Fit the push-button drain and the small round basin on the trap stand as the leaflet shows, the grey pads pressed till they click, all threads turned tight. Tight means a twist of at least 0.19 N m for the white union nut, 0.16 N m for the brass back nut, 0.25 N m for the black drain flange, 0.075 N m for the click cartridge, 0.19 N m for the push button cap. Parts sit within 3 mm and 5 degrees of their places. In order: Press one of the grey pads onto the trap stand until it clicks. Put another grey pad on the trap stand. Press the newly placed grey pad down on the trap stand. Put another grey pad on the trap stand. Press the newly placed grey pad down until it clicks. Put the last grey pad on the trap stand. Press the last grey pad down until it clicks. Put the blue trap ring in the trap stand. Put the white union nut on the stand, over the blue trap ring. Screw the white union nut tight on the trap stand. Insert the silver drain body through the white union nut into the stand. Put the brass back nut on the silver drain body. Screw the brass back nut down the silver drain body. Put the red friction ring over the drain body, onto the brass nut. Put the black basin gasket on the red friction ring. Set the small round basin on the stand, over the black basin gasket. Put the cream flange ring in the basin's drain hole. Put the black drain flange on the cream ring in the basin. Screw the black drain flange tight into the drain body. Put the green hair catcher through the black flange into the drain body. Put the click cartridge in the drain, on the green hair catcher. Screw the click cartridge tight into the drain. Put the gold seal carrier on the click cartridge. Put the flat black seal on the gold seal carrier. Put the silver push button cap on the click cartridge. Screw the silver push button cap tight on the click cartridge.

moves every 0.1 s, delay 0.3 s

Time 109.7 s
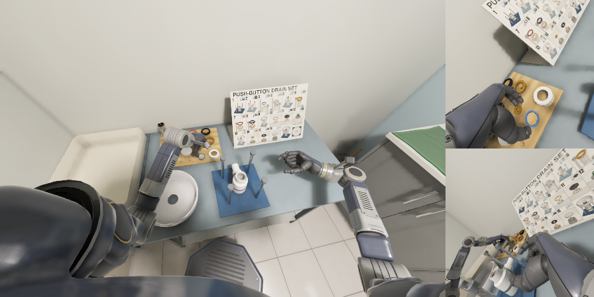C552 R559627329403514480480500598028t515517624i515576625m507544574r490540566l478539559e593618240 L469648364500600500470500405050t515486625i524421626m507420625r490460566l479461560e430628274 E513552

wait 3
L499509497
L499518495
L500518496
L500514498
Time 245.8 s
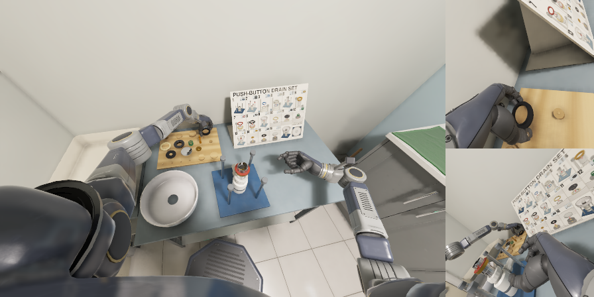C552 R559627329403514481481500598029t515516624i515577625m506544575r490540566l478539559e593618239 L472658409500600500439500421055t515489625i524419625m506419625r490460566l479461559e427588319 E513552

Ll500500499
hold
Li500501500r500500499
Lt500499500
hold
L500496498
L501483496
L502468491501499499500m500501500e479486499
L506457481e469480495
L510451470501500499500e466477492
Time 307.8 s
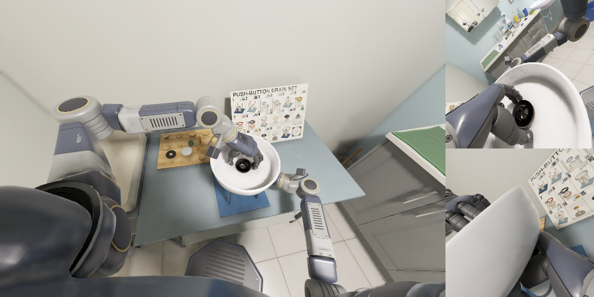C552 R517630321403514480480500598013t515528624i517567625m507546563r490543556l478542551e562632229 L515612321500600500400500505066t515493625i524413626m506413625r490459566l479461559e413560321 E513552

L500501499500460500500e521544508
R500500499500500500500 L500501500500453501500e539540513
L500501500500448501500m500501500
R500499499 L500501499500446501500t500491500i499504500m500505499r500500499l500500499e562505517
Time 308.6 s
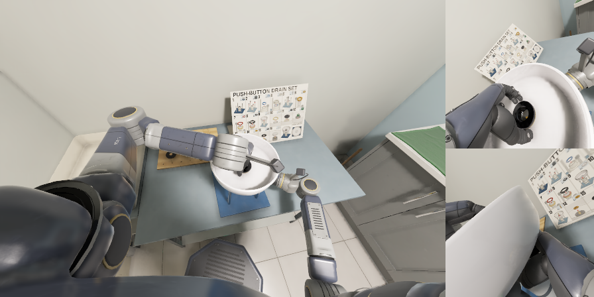C552 R517630321403514480480500598013t515528624i517567625m507546563r490543556l478542551e562632229 L515612320501600500471500404060t515490625i523415626m507414625r490459565l479461559e433571327 E513552

Rt506537483 L499500499500506501500t503476494m500514497l501499498
L500500500500526501500t502485497i499511498m501509498r500500497l501499498e470494496
L499500499499545501500t501493499i499506500m501504500r500500497l500500498
L498500498499551500500t501496500i499503500m501501500l500500498e440496484
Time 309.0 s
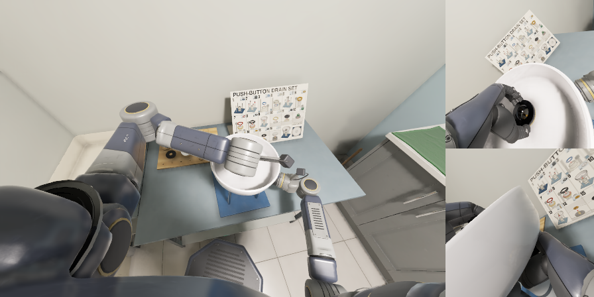C552 R517630321403514480480500598013t515528624i517567625m507546563r490543556l478542551e562632229 L515612320501600500485500401047t515482624i524420625m505420625r490460561l479460556e442569328 E513552

L499500498500550500500t500501500i500501500m501499500r500499498l500499498e450487483
Re502497501 L500501498500545500500r500499502l500500501e463468486
Re502500501 L500501498499540500500t500499500r500500504l500501503e476463490
L499500498499537500500t500493499i500503500m500503500
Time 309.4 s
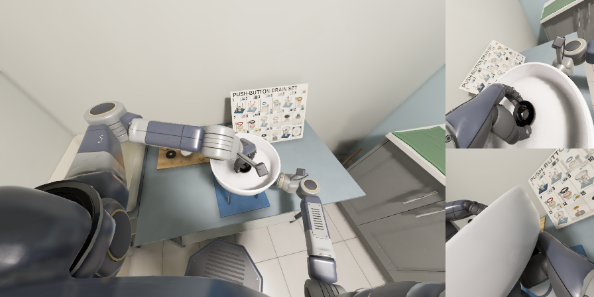C552 R517630320403514480480500598013t516528624i517567625m507546563r490543556l478542551e562632228 L515612321499600500428500430050t516485624i523420625m506420625r490460558l479460553e424566325 E513552

L500500499499536499500t500488499i499505500m500505500r499500500l500500501
L500500499499536499500t501486498i499508500m500507499r499499498l500499498e502514501
L500500499499537500500t501488499r500500497l501499498e510515505
L500500499500542501500t500494500i500505500m500504500r500499497l501499498
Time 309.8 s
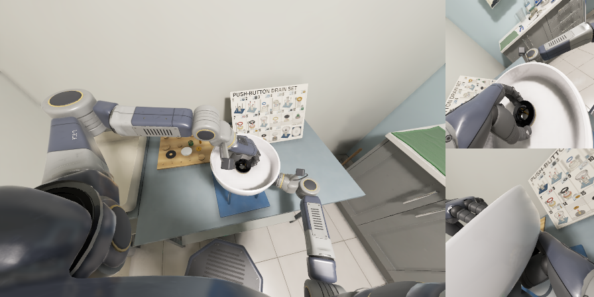C552 R517631321403514480480500598013t516528624i517567625m507546563r490543556l478542551e561632228 L515612321499600501401499483051t515485624i524419625m506419625r490459562l479461556e412555320 E513552

L500500498500548500500t500497500i500504500m500503500l500499498e528519512
L499500498500551500500r500499499l500500499
L499500499500553501500t500499500i500502500m501501500r500500502l500501502e546505515
L500501499500554501500t501497499i500503499m501502499r500501503l501501503
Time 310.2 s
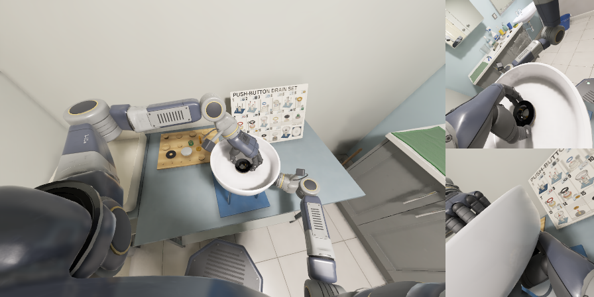C552 R517630321403514480480500598013t516528624i517567625m507546563r490543556l478542551e561632228 L515612321500600500409500542050t515485625i524420626m506420625r490459559l479459553e416563322 E513552

L499500499501550500500t501497500i500502500r500500502l500500502e549495510
L499500499500531500500t500499500i500501500m500501500r500500499l500500499
L499500499500511501500t499500500i500499500m499499500
L498500499t499502500i500498500m499498500l500500498
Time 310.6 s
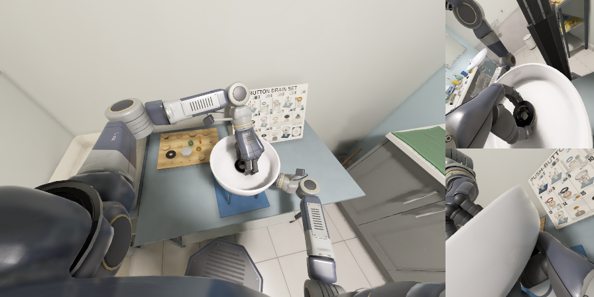C552 R517630320403514480480500598013t516528624i517567625m507546563r490543556l478542551e561632228 L516612321500600500467500594051t515486624i524420625m506420625r490459560l479460555e435566327 E513552

Lt499503500i500496500m500496500r500500499l500499499
Lt500504500i500495500m500496500
Lt500504500i500497500
Lt500504500
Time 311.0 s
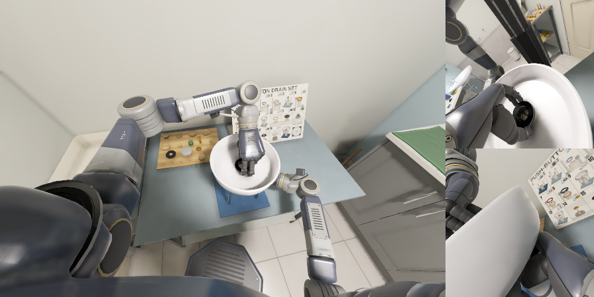C552 R517630321403514480480500598013t516528624i517567625m507546563r490543556l478542551e561632228 L515612321500600500485500599054t514487624i524418626m505418625r490459559l478460553e442565329 E513552

L500500499500496500500t500506500i500498500m500496500r500500501l500501501
L499500499501477500500t501506500m501496500r500500502l500500502e478502497
L498500499501457500500t501505500l501502505e459503493
L498500499500448499500t501502500m501498500r500500502l501501504e449502488
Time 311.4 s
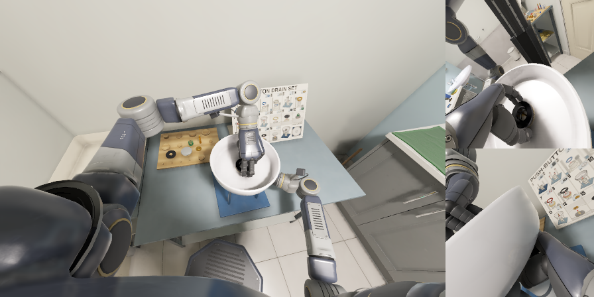C552 R517630321403514480480500598013t516528624i517567625m507546563r490543556l478542551e561632228 L515612321500600500484500599061t514491624i524414626m505414625r490459558l478459553e442565329 E513552

Rt507537483i505465484 L498500499500447499500t500499500r500500502l501501504
L499500499500448500500t500498500r500500502e458490485
L500500498500449500500m500501501r500500502e468474487
L501500498501455499500r500500502l500500501e479465490
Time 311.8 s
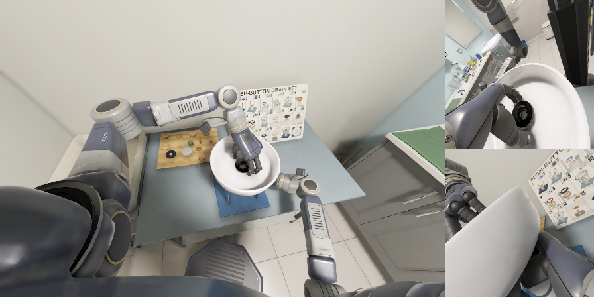C552 R517630321403514480480500598013t516528624i517567625m507546563r490543556l478542551e562632228 L515612321500600500429500570070t515496624i524413626m507410625r490459561l479461557e428565326 E513552

L500501498501462499500r500500502
Rt506537483i506466485 L499501498500465500500m499501501
L499501498499466501500m499502500r500500502e503493501
L500502499500466501500r500501501e507520506
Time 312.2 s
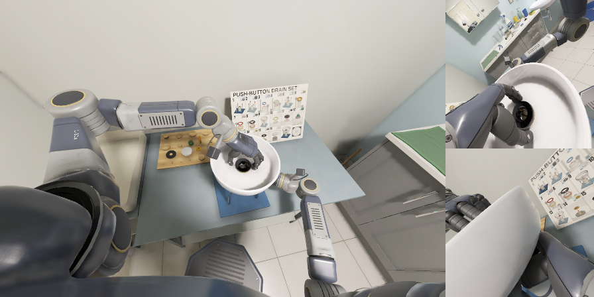C552 R517631321403514480480500598013t516528624i515567625m507546563r490543556l478542551e562632229 L515612321500600501400500506068t515494624i524413626m507410625r490459564l479461559e413556321 E513552

Ri505465484e501501501 L500502500500465501500r500501501e513535509
L500501500500460501500e527544512
L499501499500453501500m499502501
L500501499500448501500t500497500i500501500m500502500
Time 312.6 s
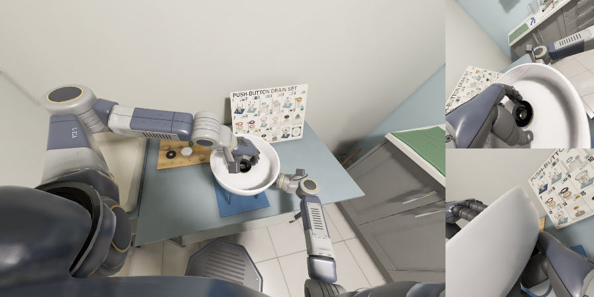C552 R517631321403514480480500598013t516528624i517567625m507546563r490543556l478542551e562632229 L515613320500600500410500456067t515494624i524413626m506412625r490459566l479461559e413553321 E513552

L501501499500447501500t500486500i499506500m500507500r500500498l500500499e565503516
L500501499500460502500t501475497i499512499m500511498r500500497l501500497e551496510
L499500498501482502500t502463492i499519498m499518496
Lt503464489i499520497m499519495r500500497
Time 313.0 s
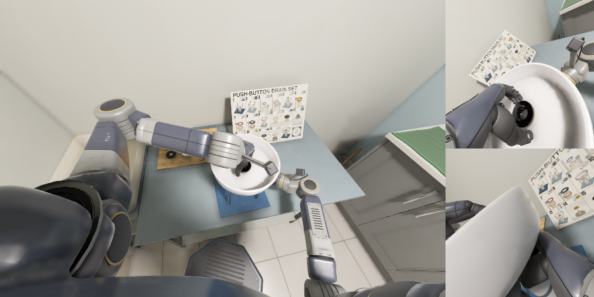C552 R517631321403514480480500598013t516528624i516567625m507546563r490543556l478542551e562632229 L515612320501600500461500408065t515493624i524413626m506414625r490460566l479461559e429565326 E513552

Lt503468491i498520497m500519496r500500497l500500498
L498500500499514501500t502476495i498515498m500514498l500500498
L499501500499535501500t501485498i498510499m500510499r500500497l500500498e457496493
L498501499500549500500t499493499i499505500m500505500l500499498
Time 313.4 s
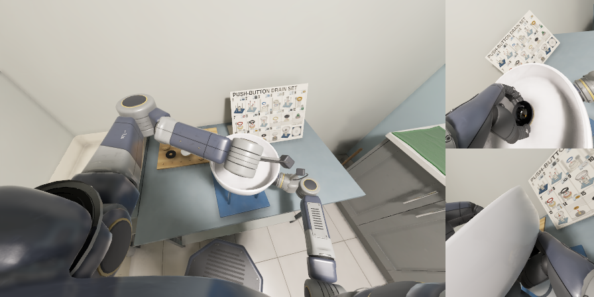C552 R517630321403514480480500598013t516528624i516567625m507546563r490543556l478542551e561632229 L515612320501600501486501401048t515482624i524419625m506419624r490460562l479461556e442564329 E513552

L498501498500552500500t498502500i500501500m501500500r500499497l500499498e443496482
L498501498500549500500r499499499e455489482
Re503502501 L499501499499544500500r499499502l500500502
L499501499499540500500t498494499i500503500m500502500r500500504
